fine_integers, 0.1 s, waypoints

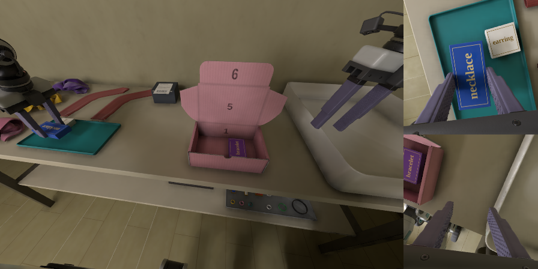R 482 -274 162, -1 17 -99, 20 -96 -17, 60. L 451 613 60, 2 21 -98, 100 -10 0, 54. Base. Head 9 43. Camera 152 13 389, 72 11 -68, 15 -99 0
48227,-27424,16157,-29558,-3024,-152,6047,45148,61346,5967,-22143,-20135,-2395,5356,0,0,0,1508,7518

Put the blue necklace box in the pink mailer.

48308,-27458,16089,-29615,-2882,-216,6047,45145,59940,6556,-22140,-20149,-2393,4864,0,1,-3,1371,7535
